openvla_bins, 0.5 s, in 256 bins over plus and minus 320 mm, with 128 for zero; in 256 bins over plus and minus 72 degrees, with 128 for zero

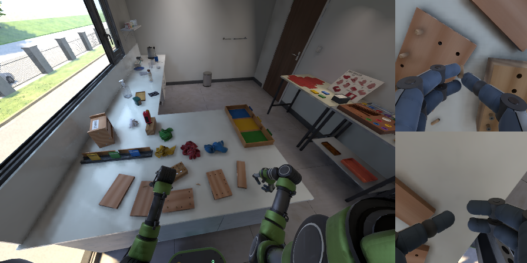R 393 337 816, 1 75 67, 66 49 -57, 14, tips 0 -16 130, 12 15 130, -12 14 130. L -184 336 802, 0 77 64, -56 -53 64, 0, tips 0 9 145, 12 -9 147, -12 -6 146. Base. Head -6 43. Camera 1710, 0 -73 -69

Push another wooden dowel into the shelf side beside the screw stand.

128 128 128 128 128 128 28 128 128 128 128 128 128 128 128 128 128 139 135 128 128 128 1 128 128 128 128 128 128 128 128 128 128 128 128 128 128
